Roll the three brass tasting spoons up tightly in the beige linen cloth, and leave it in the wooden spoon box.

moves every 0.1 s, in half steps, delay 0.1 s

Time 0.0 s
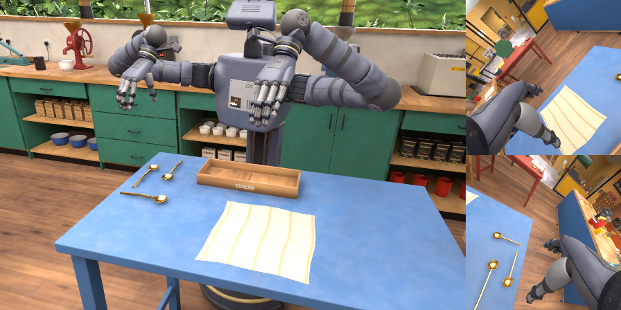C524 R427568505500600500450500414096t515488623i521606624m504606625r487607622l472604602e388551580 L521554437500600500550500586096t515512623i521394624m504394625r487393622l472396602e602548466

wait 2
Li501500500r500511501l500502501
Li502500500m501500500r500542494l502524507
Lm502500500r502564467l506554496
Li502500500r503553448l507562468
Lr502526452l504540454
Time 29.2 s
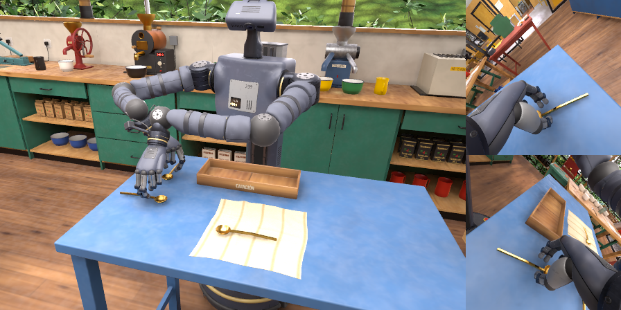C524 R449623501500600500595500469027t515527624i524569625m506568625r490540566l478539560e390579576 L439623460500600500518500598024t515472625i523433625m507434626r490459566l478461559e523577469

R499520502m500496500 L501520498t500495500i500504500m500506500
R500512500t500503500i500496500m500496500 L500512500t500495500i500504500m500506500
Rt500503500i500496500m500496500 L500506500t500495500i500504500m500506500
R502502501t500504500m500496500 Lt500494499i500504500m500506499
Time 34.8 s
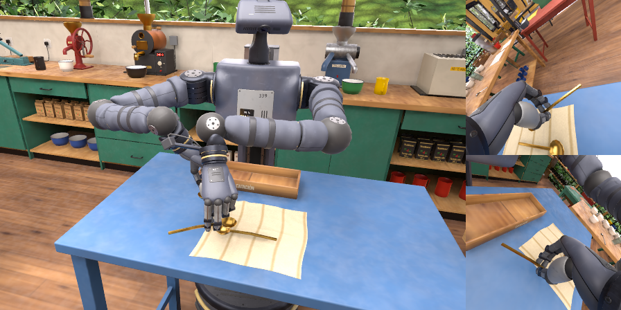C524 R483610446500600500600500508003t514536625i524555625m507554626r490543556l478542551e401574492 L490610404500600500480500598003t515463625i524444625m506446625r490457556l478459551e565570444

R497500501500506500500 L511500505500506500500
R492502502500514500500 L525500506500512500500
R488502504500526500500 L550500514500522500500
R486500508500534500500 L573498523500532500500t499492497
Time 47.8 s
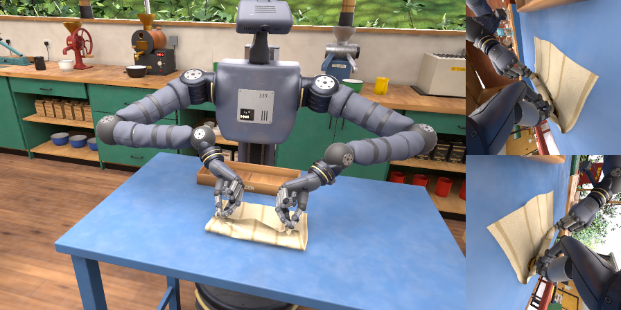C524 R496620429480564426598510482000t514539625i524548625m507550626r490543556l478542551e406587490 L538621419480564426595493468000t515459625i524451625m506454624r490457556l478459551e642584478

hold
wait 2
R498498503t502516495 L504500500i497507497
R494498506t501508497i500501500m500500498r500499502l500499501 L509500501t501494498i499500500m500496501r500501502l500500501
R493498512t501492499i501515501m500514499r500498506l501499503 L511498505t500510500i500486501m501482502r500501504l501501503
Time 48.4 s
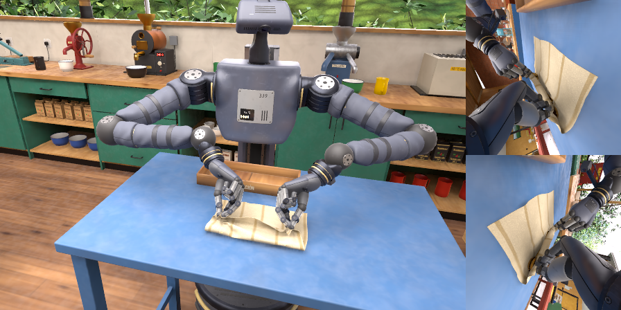C524 R496620429480564426598510482000t514539625i524548625m507550626r490543556l478542551e406587490 L538621419480564426595493468000t515459625i524450625m506454624r490457556l478459551e642584478

R495496516t500481499i501522501m500520499l501497506 L512494512t501521500i500478501m501477502r500503507l501502507
R498490522t500478500i501523500m499521500r500498507l501498507 L512488519t500524500i500478500m500475502r500502508l500502504
R502482524t500485500i499516499m500515500 L509484524t500516500i500484499m500485500
R505476526m500507500l500500503 L509478524i500493499r500500502l500500502
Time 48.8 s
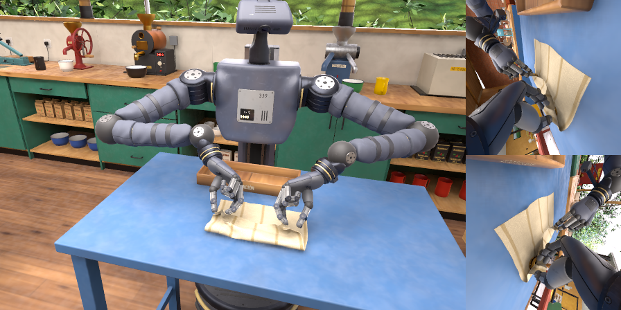C524 R495618433480564426598510482034t515522624i525570626m506570625r490540563l479539557e404586492 L541619422480564426595493468034t515478625i524429626m506430626r490460564l478461557e645582481

R505476522r500500502 L507476523t500501500r500500501
R504484516507500497500i500501500 L505482515507500497500r500500501
R504492512515502495500 L503492511516498496500l500500502
R504496512526504492500 L503496511527496493500
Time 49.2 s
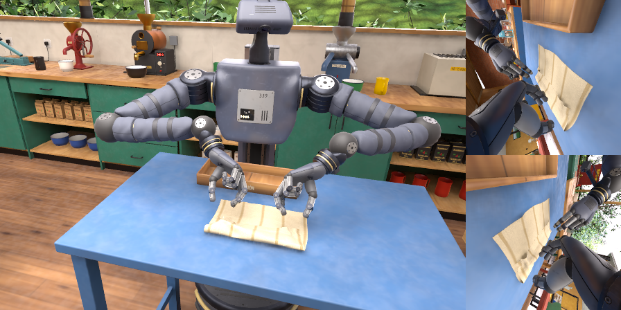C524 R496614437481567428598509483041t515518624i524575625m507575625r490540566l478539559e404584491 L542615426481567428595493468041t515481624i524425625m506425625r490460566l479461558e646579482

R506496518534506490500 L504496516533496492500
R506496525538506488500 L507496523537496492500
R507496530538506488500 L508496529538496491500
R508496533538506488500e499482495 L507496530538496491500e490486482
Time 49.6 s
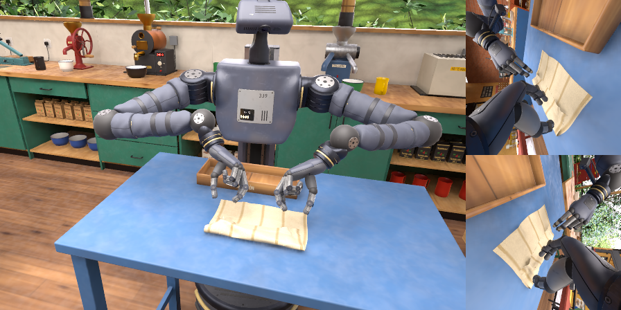C524 R497614442484584448598506481041t515518624i524575626m507575625r490540566l478539559e405581489 L544615431487584447595496470041t515481625i524425625m506425625r490460566l478461560e644578478

R508496533538506488500 L508496529540496492500
R506500532539506486500 L511498528540496492500
R506502532539506486500 L508502529540496492500
R505510526536506487500 L506510525538496491500
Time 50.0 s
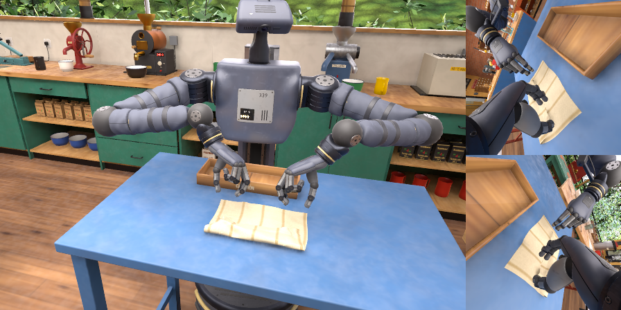C524 R499614450491596474597503478041t515518624i524575626m507575625r490540566l478539559e404579489 L546615438494596473596498471041t515481625i524425625m506425625r490460566l478461560e642576475

R504522521536504487500 L506520520537496492500
R502534515530504490500 L504528512529496494500
R502538508521504492500 L503534507521498496500
R501530505 L501528503511498497500
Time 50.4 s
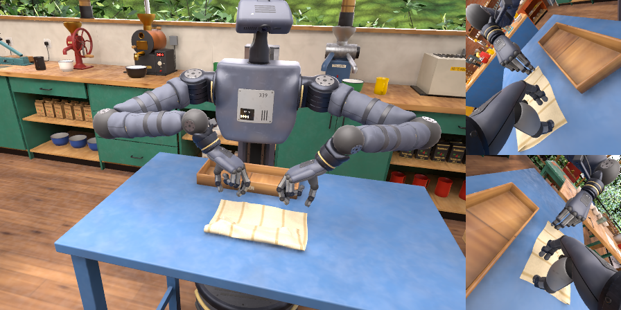C524 R500620455499600497597501475041t515518624i524575626m507575625r490540566l478539559e404583491 L547620443499600497597500474041t515481625i524425625m506425625r490460566l478461560e639578472

R499520502 L501518503
L500508500500500500500
R500502500500500500500
L500500500
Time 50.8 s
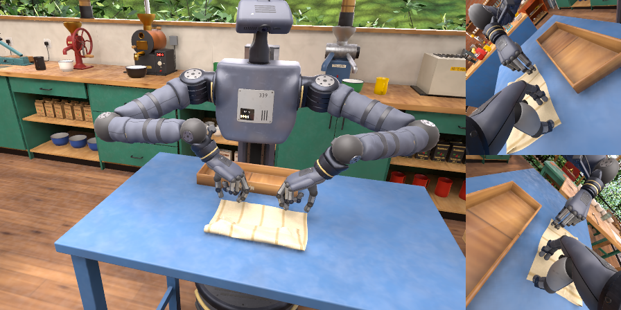C524 R500623456500600500597500474041t515518624i524575626m507575625r490540566l478539559e404585491 L547623443500600500597500474041t515481625i524425625m506425625r490460566l478461560e639579472

hold
R500502500t500504500i500495500m500496500 L500502500t500495500i500505500m500505500
R500508500500498500500t500505500m500495500 L502508501
R499516502i500494500m500495500 L502516501500498500500t500495500i500505500m500505500
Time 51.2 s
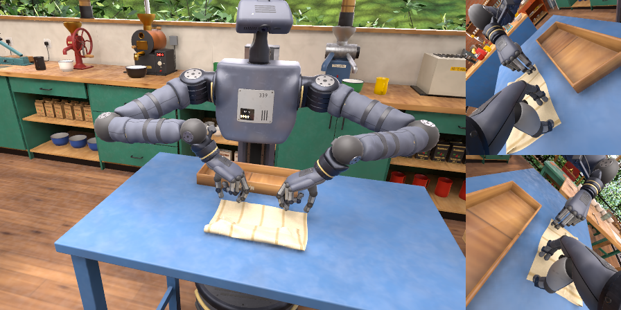C524 R500624456500600500597500475035t515521624i524571626m506572625r490540566l478539559e404585492 L548624443500600500597500474035t515478625i524429626m506429625r490460566l478461560e639580472

R499518502500496500500t500504500i500494500m500495500 L503520502t500495500i500506500m500505500
R499518502t500503500i500494500m500495500 L503518502t500496500i500505500m500505500
R503512499t500503500i500494500m500495500 L499510502t500496500i500506500m500505500
R505506499t500504500i500494500m500495500 L495506501t500495500i500506500m500505500
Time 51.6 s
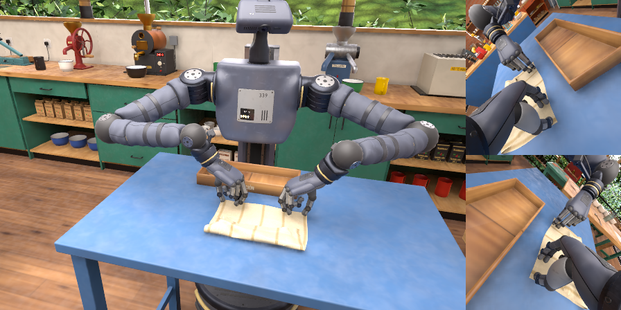C524 R501627456500600500597500476026t515525624i524565626m506566625r490540566l478539559e405586492 L548627444500600500597500475025t515474625i524434626m506434625r490460566l478461560e639581473

R505506499i500494500m500495500 L493506500t500495500i500506500m500505500
R505506499t500504500i500494500m500495500 L495506501t500494500i500506500m500505500
R505506499t500504500i500494500m500495500 L495506501t500494500i500507500m500506500
R505506499t500504500i500494500m500495500 L495506501t500494500i500507500m500506500
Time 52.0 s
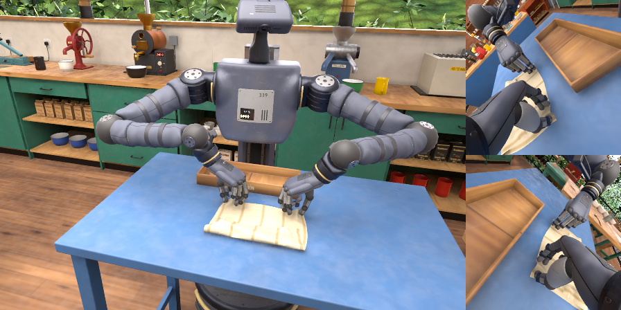C524 R502627456500600500597500476017t515528624i524559626m506561625r490540566l478539559e405587491 L547627444500600500597500475016t515470625i524439626m506440626r490460566l478461560e639581472

R505506499t500505500i500494500m500495500 L495506501t500493499i499507499m500506499
Rt500505500i500493499m500495500 L495506501t500493499i499508499m500506499
R503506499t500505500i500493499m500495500 L495506501t500494500i499508499m500505500
R503506499t500505500i500493499m500495500 Lt500495500m500505500
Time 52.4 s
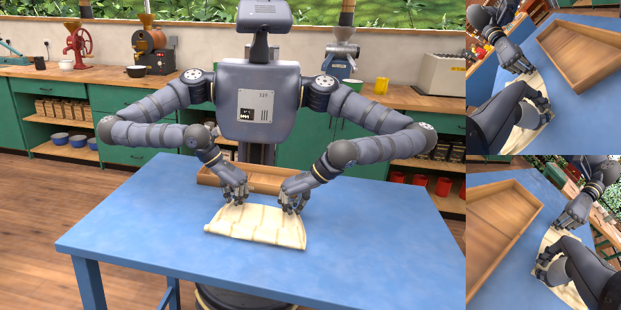C524 R503627455500600500597500476005t515534624i524552626m506554626r490540566l478539559e406587490 L545627444499600500597500475001t515463625i524447626m507447625r490460566l478461560e638581471

R503506499t500505500m500494500 L497506501t500495500i500500499m500505500
R503506499t500505500m500494500 L497506501t500492499i500499499m500505499
Rt500506500
R500504500t501505499i499498499m500498499 L498504499t500493499i500500499m500502499
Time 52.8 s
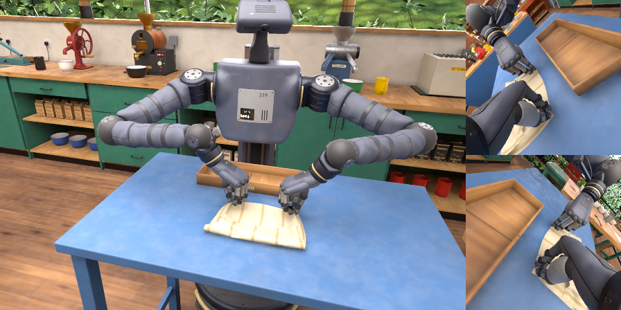C524 R504627455500600500597500476000t515535625i524547625m507549626r490540566l478539559e407587489 L545627445500600500597500475000t515462626i523450626m507450626r490460566l478461560e637581471

R499498497t501511497i498496499m499496498r500500498l501500499 L497496498t501490497i499505499m499505498r500500499l501500499
R498488496t502516495i498494498m499493496r500500497l501500497 L498488496t501486495i499507498m499507497r500500497l501500497
R499476495t502516494i498494497m499492496 L499478495t501483494i498508497m499509496e499488495
R498474496r500500497 L499474495r500500497e500482493
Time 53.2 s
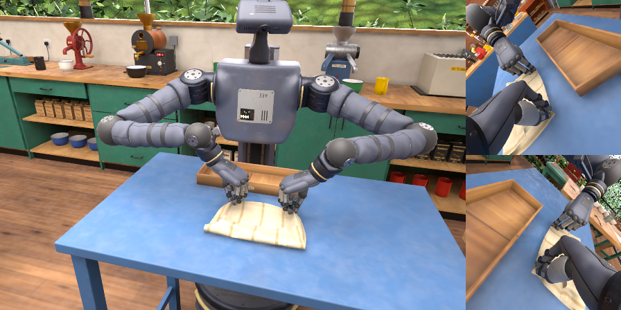C524 R503625455500600500597500476000t515537625i524548625m507548626r490540564l479539558e407587489 L544625444500600500597500475000t515461626i524451625m507450626r490460564l479461558e637581471

R499482497r500500497l501500498 L499482497r500500497l501500498e499488495
Rl501501498 Lt501483494i498507497r500500497l501500498
Rt502516495r500500497l500501498 Lr500500497l500500498
Rr500501497l500500498 Lr500500497l500500498
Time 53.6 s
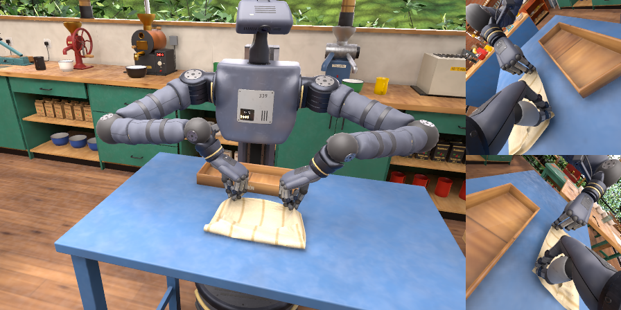C524 R503622454500600500597500476000t515536625i524546624m507548626r490540561l479540555e407585488 L544622443500600500597500475000t515462626i524452625m508450627r490460561l479461555e637579470

Rl500500498 Lt501482494l500500498
Rr500501497l500501498 Lr500499497l500499498
Rl500501498 Ll500499498
Rr500501498
R500498500r500501499l500501499 L501498498r499499499l500499499
R499492497l500501499 L499492497l500499499
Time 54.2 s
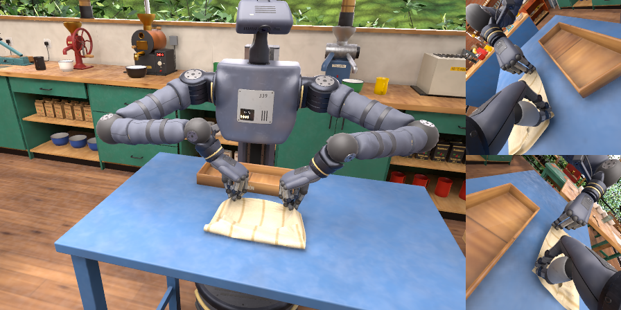C524 R503622454500600500597500476000t515536625i524546624m507548626r490541557l478541552e407585488 L544622443500600500597500475000t515462626i524453625m508451627r491459557l479460552e637579470

R497484493r500502499 L497482493r499499499
R496472488e500478493 L497470486r500498499l500499499
R494462480 L495462481
R492456471 L493456473
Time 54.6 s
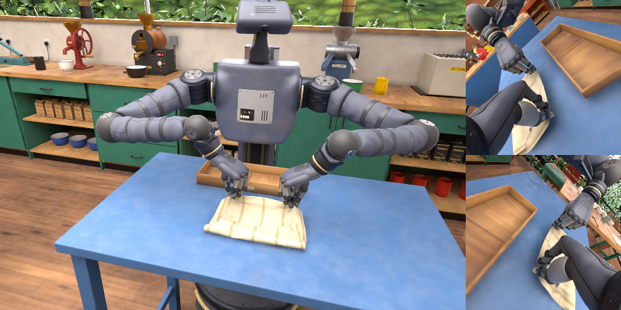C524 R503618452500600500597500476000t515536625i524546624m507548626r490543556l478542551e407581487 L544618441500600500597500475000t515462626i524453625m508451627r490458556l478458551e636577468

R490456466 L491456464
R489458461 L490458459
R488464455 L488462455
R487470452 L487468452
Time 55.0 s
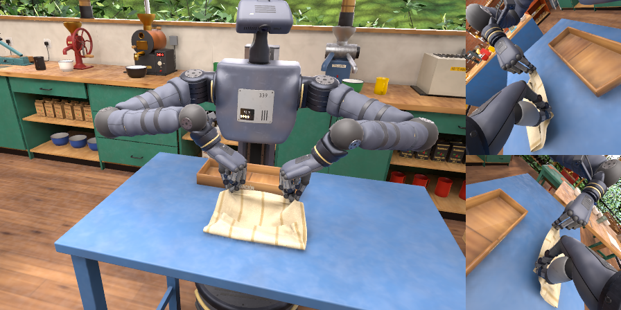C524 R501610446500600500597500476000t515536625i524546624m507548626r490543556l478542551e408578484 L542610435500600500597500475000t515462626i524453625m508451627r490457556l478458551e632575464

R486476450 L486476450
R485482447 L485484444
R485488444 L484490441
R482498440 L484498441
